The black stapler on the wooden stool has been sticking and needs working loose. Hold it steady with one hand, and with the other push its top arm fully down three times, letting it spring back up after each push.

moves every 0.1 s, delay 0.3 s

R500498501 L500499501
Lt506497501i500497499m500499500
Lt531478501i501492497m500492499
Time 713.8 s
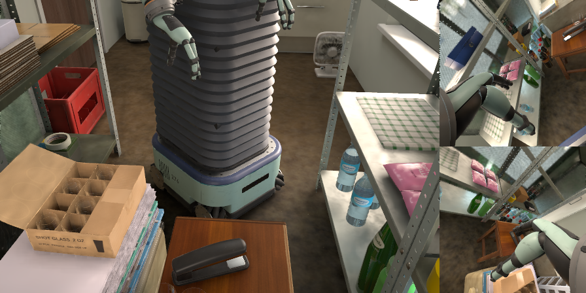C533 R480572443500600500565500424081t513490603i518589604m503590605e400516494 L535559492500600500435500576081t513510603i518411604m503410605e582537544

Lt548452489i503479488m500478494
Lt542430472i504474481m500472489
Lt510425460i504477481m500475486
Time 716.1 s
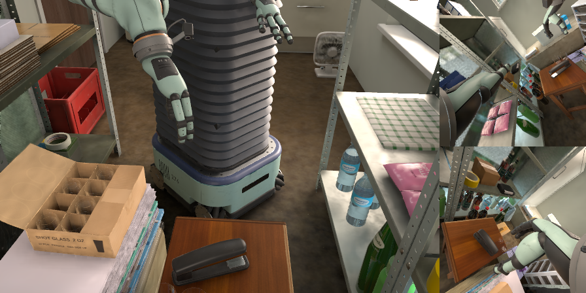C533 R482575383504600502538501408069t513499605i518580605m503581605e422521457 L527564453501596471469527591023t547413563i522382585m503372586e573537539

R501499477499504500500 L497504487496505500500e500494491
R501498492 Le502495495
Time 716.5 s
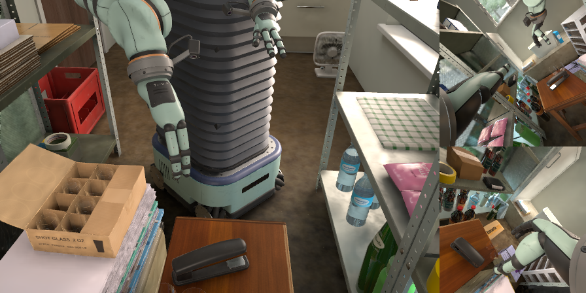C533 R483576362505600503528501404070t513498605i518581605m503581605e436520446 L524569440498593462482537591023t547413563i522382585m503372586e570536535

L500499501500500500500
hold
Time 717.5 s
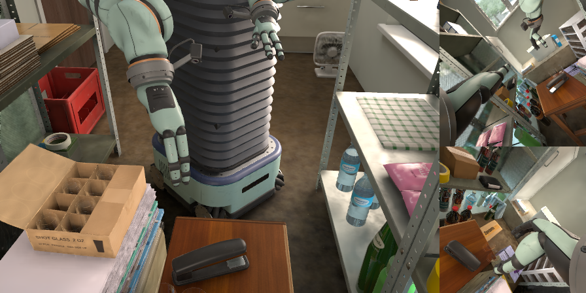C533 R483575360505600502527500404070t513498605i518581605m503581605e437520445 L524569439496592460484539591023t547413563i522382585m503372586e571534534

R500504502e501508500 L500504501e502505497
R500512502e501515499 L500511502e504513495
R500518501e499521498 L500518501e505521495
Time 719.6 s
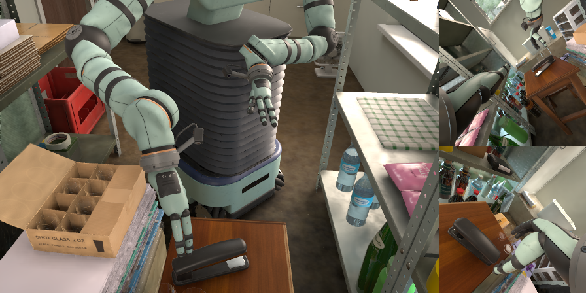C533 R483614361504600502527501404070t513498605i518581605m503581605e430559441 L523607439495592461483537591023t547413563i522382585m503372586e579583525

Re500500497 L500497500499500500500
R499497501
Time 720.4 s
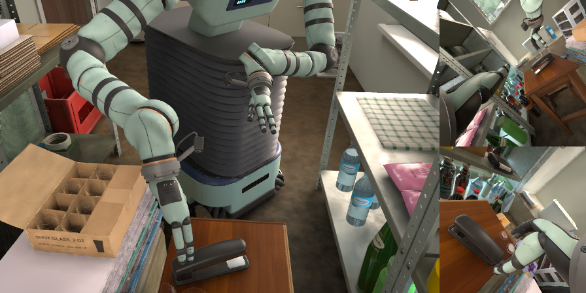C533 R483618360505600502527500404070t513498605i518581605m503581605e427563439 L524611439496592460484539591023t547413563i522382585m503372586e580593523

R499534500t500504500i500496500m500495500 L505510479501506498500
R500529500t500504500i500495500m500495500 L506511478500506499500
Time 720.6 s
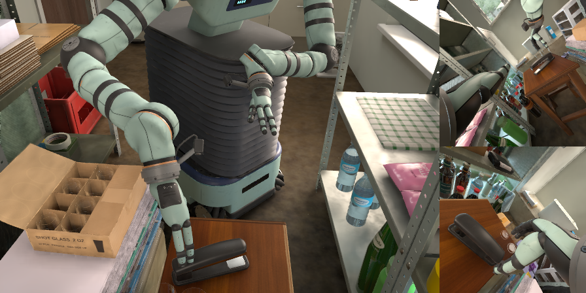C533 R483620360505600502527500404068t513499605i518580605m503580605e428564439 L524612438497592460485539591023t547413563i522382585m503372586e580593522

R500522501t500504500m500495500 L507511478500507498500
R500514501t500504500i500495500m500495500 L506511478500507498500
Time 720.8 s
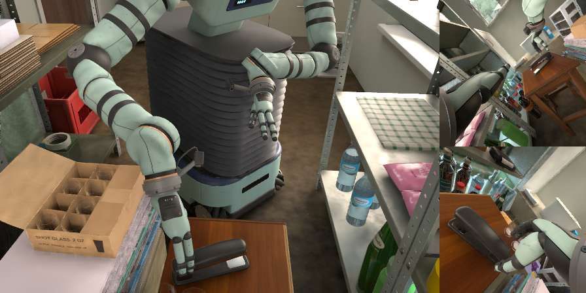C533 R483627360505600502527501404062t513502605i518576605m504576605e430568439 L525614434497592461489539592023t547413563i522382585m503372586e581592520

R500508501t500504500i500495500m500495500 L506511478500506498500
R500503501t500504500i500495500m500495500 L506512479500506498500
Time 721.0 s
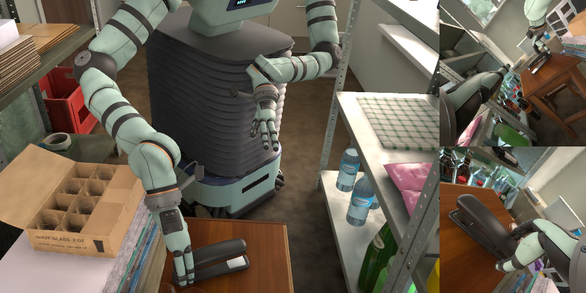C533 R483634359505600502527501404056t513504605i518573605m504573605e433571440 L526617429496592461493538592023t547413563i522382585m503372586e581590518

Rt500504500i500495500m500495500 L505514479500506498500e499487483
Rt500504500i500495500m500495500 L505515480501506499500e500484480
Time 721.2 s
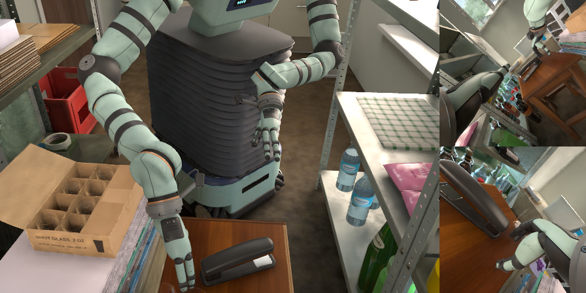C533 R483638359505600502527500404051t513506605i518571605m504570605e434573440 L527620424496592462499538593023t547413563i522382585m503372586e582588515

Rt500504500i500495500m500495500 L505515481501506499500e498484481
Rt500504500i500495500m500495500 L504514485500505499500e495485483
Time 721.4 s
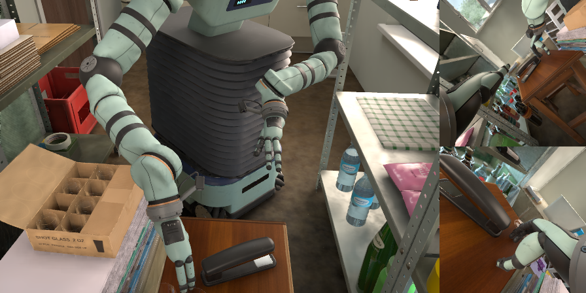C533 R483639359505600502527500404046t513509605i518567605m504567605e435574440 L529623419496593462504538593023t547413563i522382585m503372586e581586512

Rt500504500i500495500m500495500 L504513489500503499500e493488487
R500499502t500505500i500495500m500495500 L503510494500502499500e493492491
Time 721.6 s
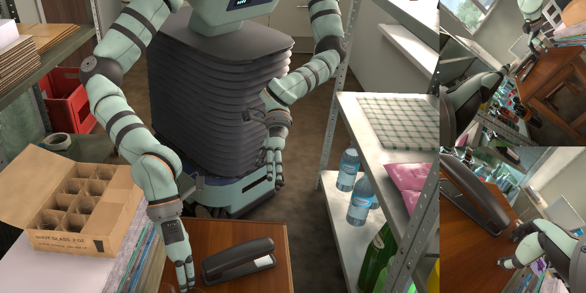C533 R483639359505600502527500404041t513511605i518564605m504565605e435574440 L530626414496593463508537593023t547413563i522382585m503372586e582583508

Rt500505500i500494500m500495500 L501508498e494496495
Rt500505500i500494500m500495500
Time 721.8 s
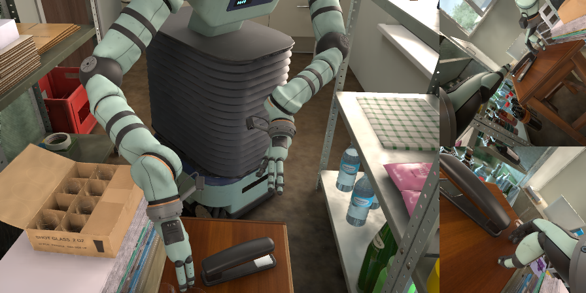C533 R483639359505600502527500404036t513513605i518561605m504562605e435574440 L531630410495593464512536592023t547413563i522382585m503372586e581580504

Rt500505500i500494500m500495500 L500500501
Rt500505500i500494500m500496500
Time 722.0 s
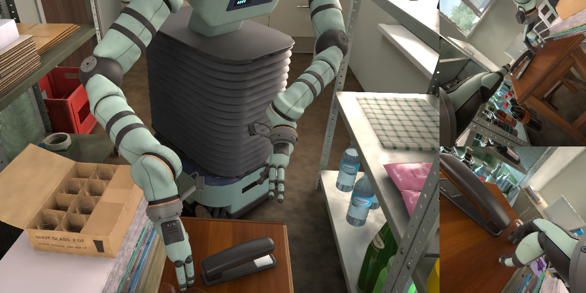C533 R483639359505600501527500404031t513516605i518558605m504559605e435574440 L531633408495593464514536592023t547413563i522382585m503372586e579578502

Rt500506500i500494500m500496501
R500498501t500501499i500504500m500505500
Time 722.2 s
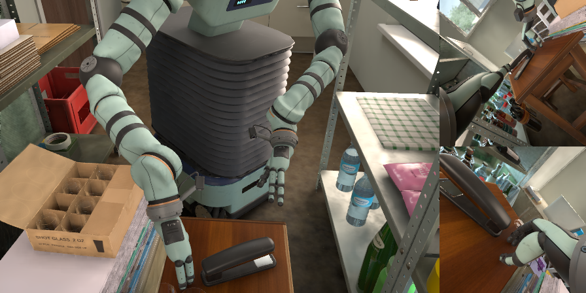C533 R483639359505600502527500404025t513518605i518555606m504556605e435574440 L531634408495593464514536592023t547413563i522382585m503372586e579578502

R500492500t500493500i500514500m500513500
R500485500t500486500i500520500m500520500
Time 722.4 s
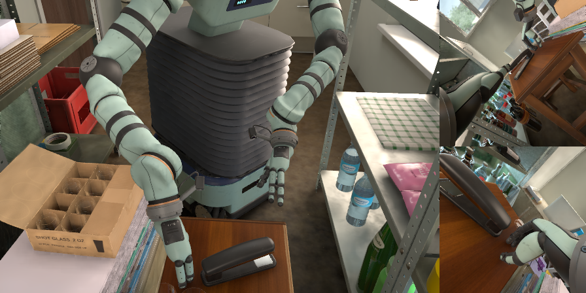C533 R483639360505600502527500404019t513520605i518551606m504553605e435574440 L531634408495593464514536592023t547413563i522382585m503372586e579578502

R501478501t500483500i500520500m500519500
R501474502t500482500i500519500m500517500
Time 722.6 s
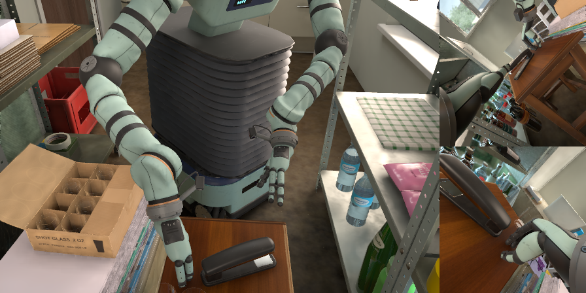C533 R483639360505600502527500404015t513523605i518549606m504552605e435574440 L531634408495593464514536592023t547413563i522382585m503372586e579578502

R502472501t500487500
R505473501
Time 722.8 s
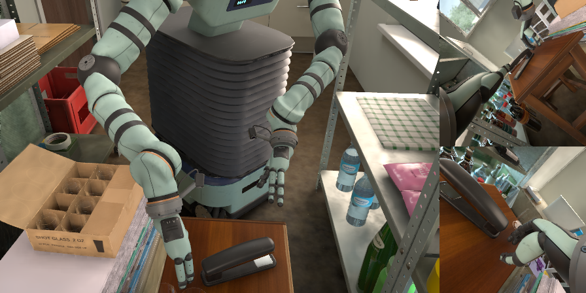C533 R483636359505600502527500404034t513516605i518561606m504564605e433572440 L531634408495593464514536592023t547413563i522382585m503372586e579578502

R510475501500499500500
R515479501
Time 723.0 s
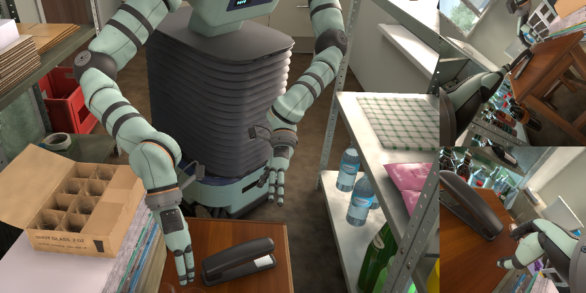C533 R483631359505600501527500404056t513506605i518574606m504576605e432570440 L531634408495593464514536592023t547413563i522382585m503372586e579578502

R520485500500498500500
R523490500500497500500
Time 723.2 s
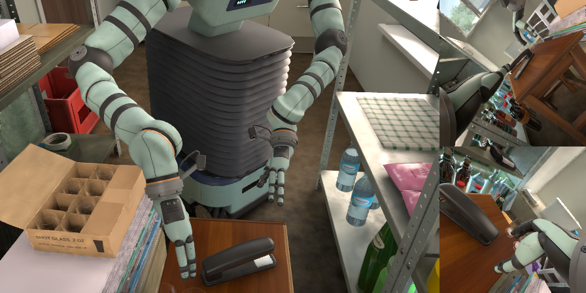C533 R484625359505600501527500404069t513499605i518580606m504581605e430568439 L531634408495593464514536592023t547413563i522382585m503372586e579578502

R520496501
R515500501500499500500
